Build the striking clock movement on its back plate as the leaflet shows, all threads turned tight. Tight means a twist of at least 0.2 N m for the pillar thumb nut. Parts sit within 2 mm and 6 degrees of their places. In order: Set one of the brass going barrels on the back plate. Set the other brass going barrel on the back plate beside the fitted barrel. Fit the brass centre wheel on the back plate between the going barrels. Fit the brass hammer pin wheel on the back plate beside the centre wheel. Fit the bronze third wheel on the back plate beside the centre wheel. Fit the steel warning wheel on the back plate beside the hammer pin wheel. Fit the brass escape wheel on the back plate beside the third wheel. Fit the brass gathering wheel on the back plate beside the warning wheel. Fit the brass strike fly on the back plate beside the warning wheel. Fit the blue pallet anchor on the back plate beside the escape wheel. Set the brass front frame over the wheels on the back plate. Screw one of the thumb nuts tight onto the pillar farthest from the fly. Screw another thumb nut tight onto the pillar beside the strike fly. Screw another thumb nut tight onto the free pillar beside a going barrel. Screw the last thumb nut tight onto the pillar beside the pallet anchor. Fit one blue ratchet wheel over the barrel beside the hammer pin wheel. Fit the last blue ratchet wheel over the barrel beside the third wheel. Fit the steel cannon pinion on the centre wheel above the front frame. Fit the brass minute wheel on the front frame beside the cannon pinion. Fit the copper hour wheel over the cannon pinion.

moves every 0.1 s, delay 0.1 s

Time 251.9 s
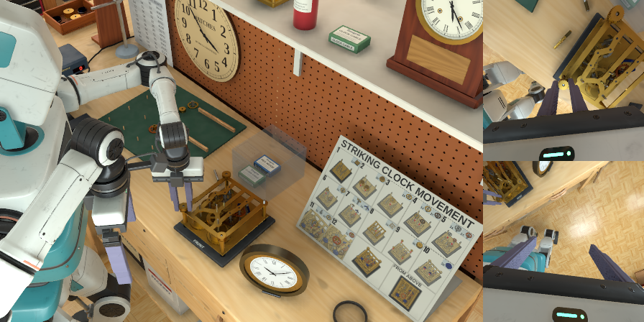C545 R448698394500600500510500400128e410660336 L460775484500600500600500490024e438710556

L500500500500556500500
L500500500500556501500
L500500500500555501500
L500500500500553500500
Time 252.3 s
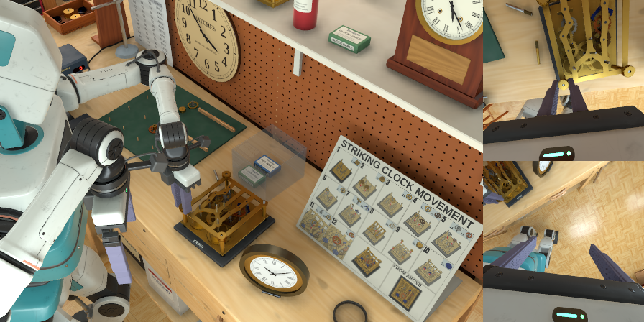C545 R448698394500600500510500400128e410660335 L460775484500600500560500420024e438709556

R500500500 L500500500500498500500
hold
hold
hold
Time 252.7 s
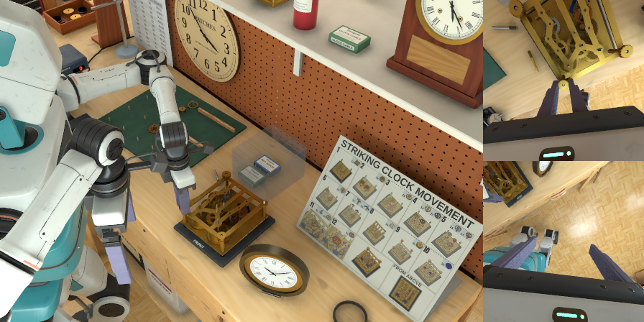C545 R448698394500600500510500400128e410660335 L460775484500600500544500410024e438709556

hold
L500500500500505500500
L500499500500512500500
L500499500500520500500
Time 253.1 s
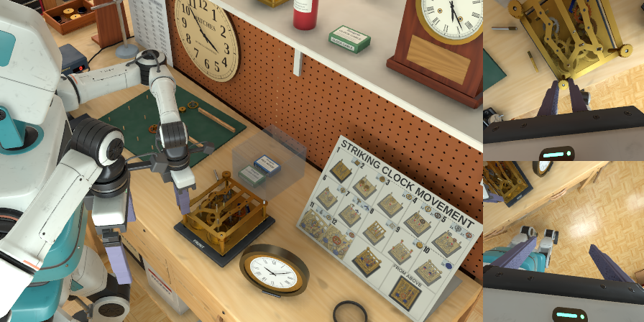C545 R448698394500600500510500400128e410660335 L460775484500600500539500408024e438709556

L500499500500524500500
L500499500500520500500
L500499500500514500500
L500499500500511500500
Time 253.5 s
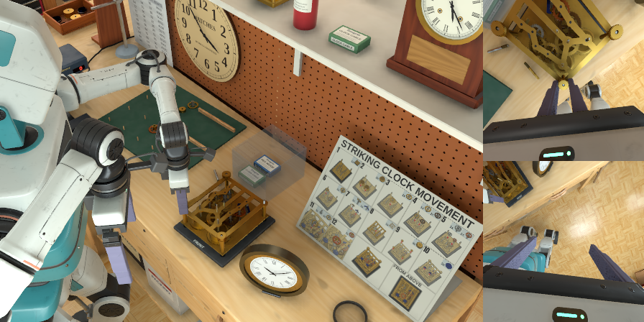C545 R448698394500600500510500400128e410660335 L460775484500600500511500401024e438709556

L500499500500510500500
L500499500500510500500
L500500500500500500500
hold
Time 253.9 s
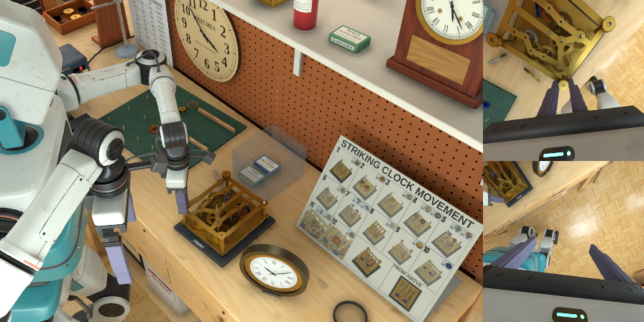C545 R448698394500600500510500400128e410660335 L460775484500600500499500400024e438709556

hold
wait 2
L500500500500503500500
L500499500500509500500
L500499500500524500500
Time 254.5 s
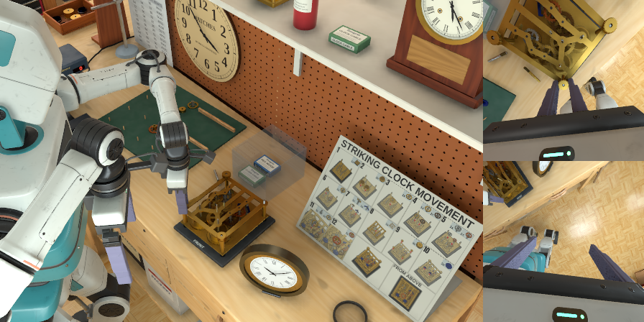C545 R448698394500600500510500400128e410660335 L460775484500600500501500400024e438709556

L500499500500535500500
L500499500500526500500
hold
hold
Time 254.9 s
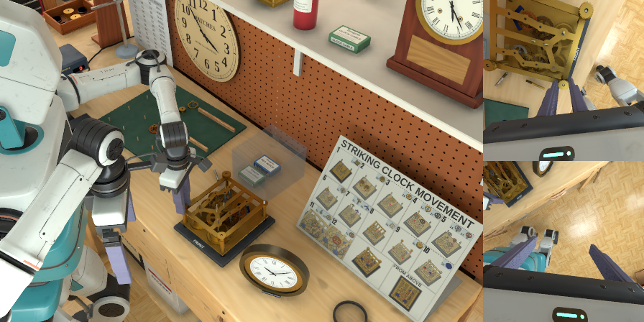C545 R448698394500600500510500400128e410660335 L460775484499600500465500406024e438709556

hold
L500500500500500499510
L500500500500500499507
hold
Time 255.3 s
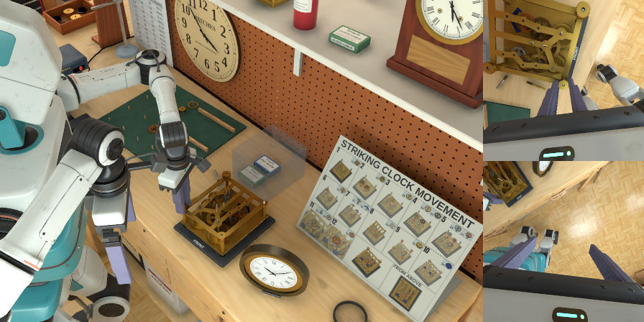C545 R448698394500600500510500400128e410660335 L460775484500600500463500407024e438709556

hold
hold
hold
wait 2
L500489500
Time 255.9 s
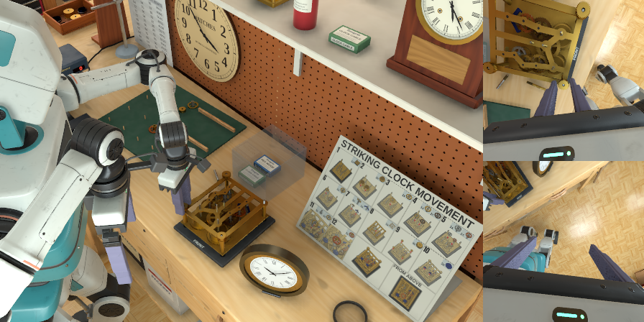C545 R448698394500600500510500400128e410660335 L460775484500600500464500407031e438709556

L499478503500500500510
L498476518
L497481535500498501500
L495489550500490501500
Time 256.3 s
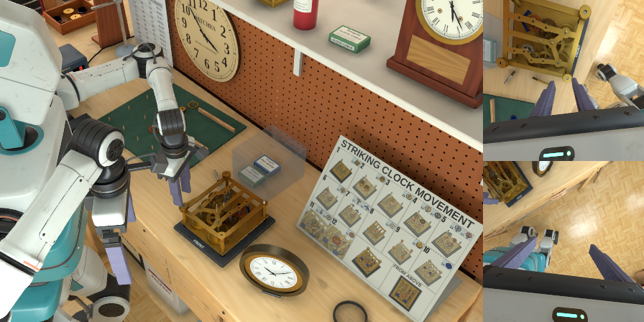C545 R448698394500600500510500400128e410660335 L459767489500600500464500407041e436705559

L494496557500480500500
L494499559500469500500
L494500560501461501500e455498534
L494500560501457501500e453497528
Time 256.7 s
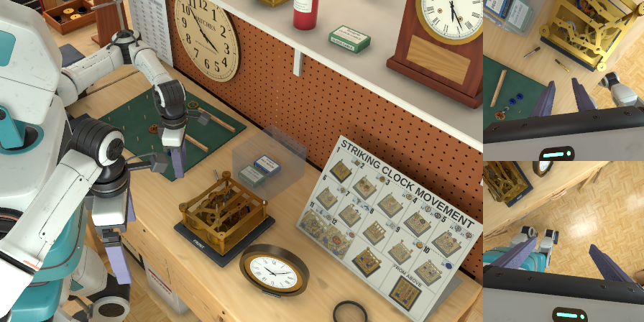C545 R448698394500600500510500400128e410660335 L457765514500600499499499400041e419705576

L494500559501457500500e453498524
L494500559501457500500
L494500559501457501500
L494500560500457501500
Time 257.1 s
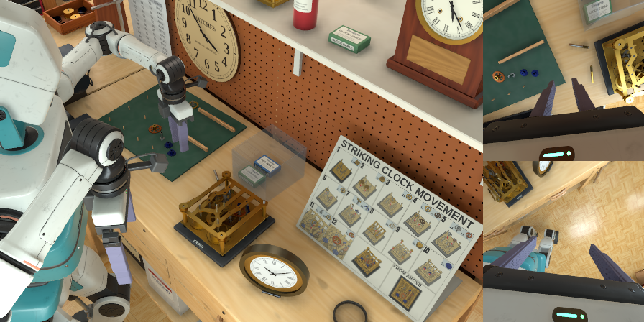C545 R448698394500600500510500400128e410660335 L454765540500600500561500420041e398704587

L494501560501457500500
L494501560501457500500
L494502559501458500500
L494504559501458500500
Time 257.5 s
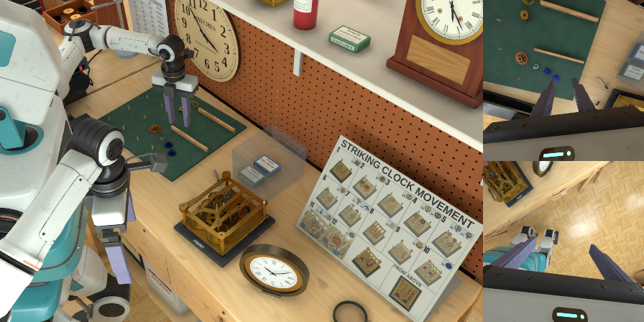C545 R448698394500600500510500400128e410660335 L451765566500600499597500474041e382704591

L494507559501457500500
L495510558501457500500
L495513558501457500500
L495519555501458500500
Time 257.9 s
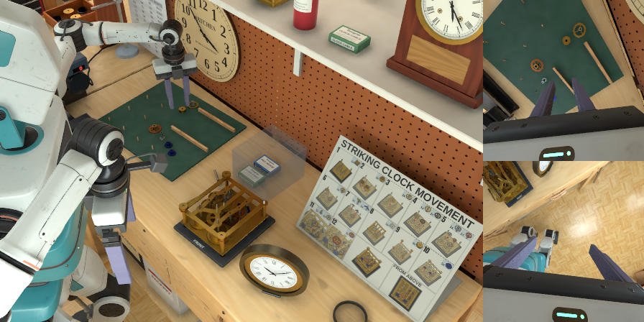C545 R448698394500600500510500400128e410660335 L449769592500600499593501538041e374704591

L494525551501459500500
L496530541501466500500
L498533529501475500500
L500530515501487500500
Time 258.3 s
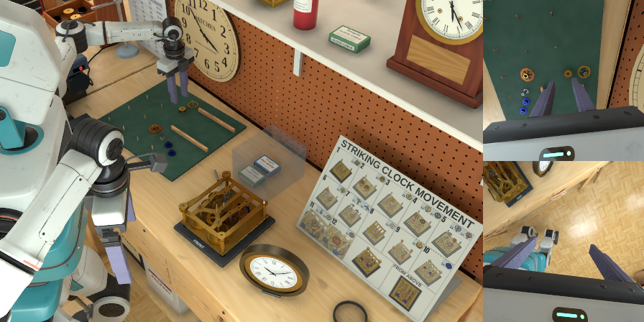C545 R448698394500600500510500400128e410660335 L446780612499600499558501582041e375705591

L500523505
L500512501
hold
hold
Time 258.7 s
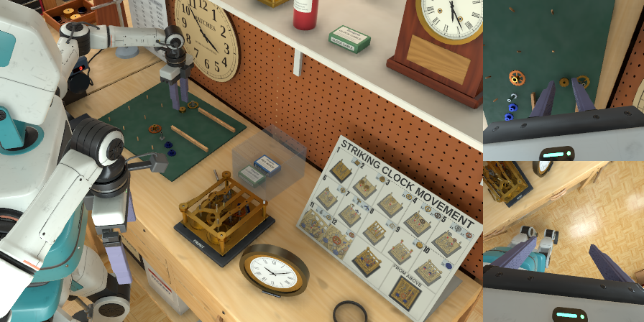C545 R448698394500600500510500400128e410660335 L446788615499600499552501586041e377707591

hold
hold
L502508500
L503515499
L502516499
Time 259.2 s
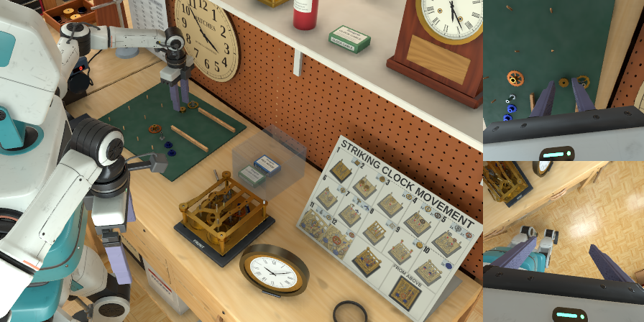C545 R448698394500600500510500400128e410660335 L446790615499600500552501585041e377707591

L501513500
L500507500500500499500
hold
L500500500
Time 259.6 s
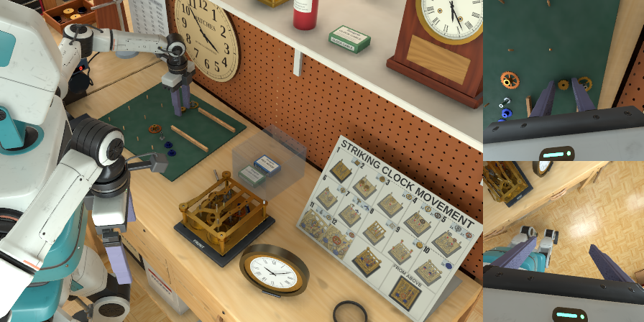C545 R448698394500600500510500400128e410660335 L447795614500600500552500585041e378708591

L500500500500500500473
hold
hold
hold
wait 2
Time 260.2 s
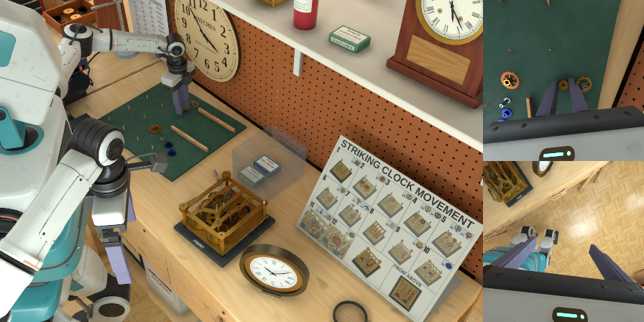C545 R448698394500600500510500400128e410660335 L447795614500600500552500585024e378708591

hold
hold
L500489500
L501476498
L505465492
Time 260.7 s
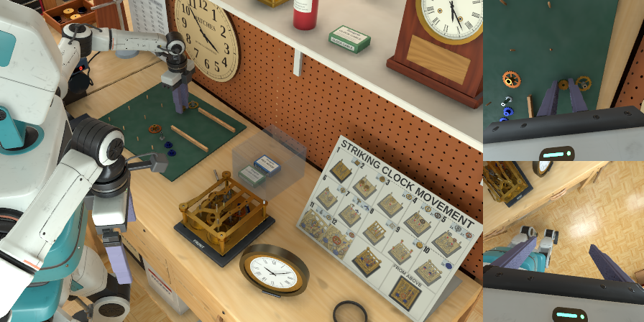C545 R448698394500600500510500400128e410660335 L447792614500600500552500585024e378708591

L509459484500499500500
Re501500500 L516458472500493501500e506492500
L521462461500485501500
L526468454500474500500
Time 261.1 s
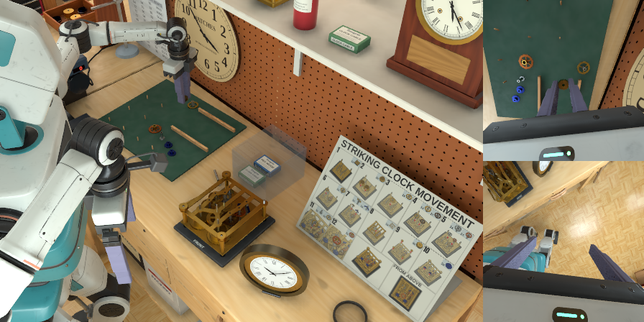C545 R448698394500600500510500400128e411660335 L452774605500600500546500589024e377705591

L527475450500464500500
L528481448500460500500
L529485446499459500500
L530488445499459500500
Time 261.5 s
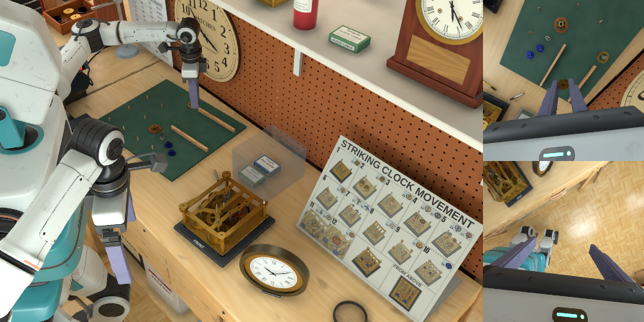C545 R448698394500600500510500400128e411660335 L464764583500600501495499600024e388704590

L529491445500459500500
L530494445500459500500e540496484
L530495445499459500500e540493481
L530496445500458499500e540495478
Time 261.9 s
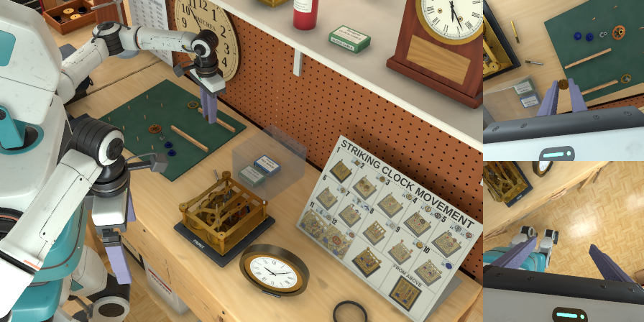C545 R448698394500600500510500400128e411660335 L477761559499600500438500579024e405703584

L530498445500458499500
L530499445500459500500
L530499445500459500500
L530500445500459499500
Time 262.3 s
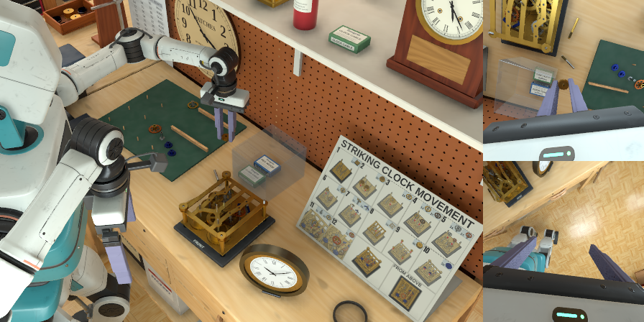C545 R448698394500600500510500400128e411660335 L490760535499600500404499528024e423701573

L530500445500460499500
L530500445500463499500
L530501445500469499500
L529504447500482499500
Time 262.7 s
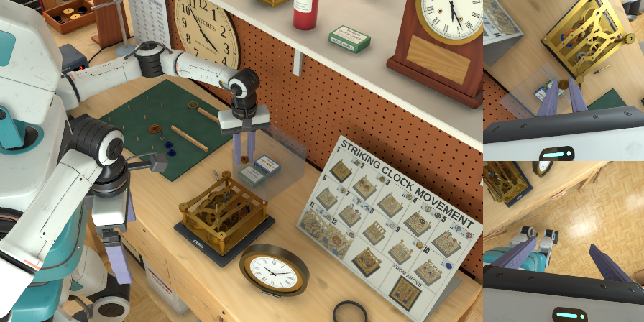C545 R448698394500600500510500400128e411660335 L503760511499600500404499472024e439700554

L527509450500494499500
L522516460500496499500
L516521472500494498500
L509521486500495498500
